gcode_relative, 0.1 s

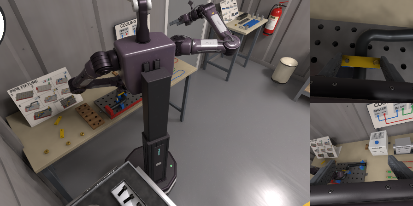R 374 -380 567, 62 61 -50, 51 -79 -33, 110. L 376 80 85, 55 18 -82, 32 -95 0, 79. Base. Camera -818 340 1126, 64 -31 -70, -42 -91 0

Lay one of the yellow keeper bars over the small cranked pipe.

T2 G91 G1 X0.0 Y0.0 Z0.0 A0.0 B0.0 C0.0 S100.0
